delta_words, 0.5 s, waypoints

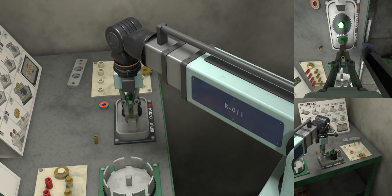R -87 826 990, -1 100 0, 100 1 5, 8. Base. Camera 934, -3 62 78, 100 5 0

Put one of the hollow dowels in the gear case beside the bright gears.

R down 13 tipaway 0 close 8 B500500500
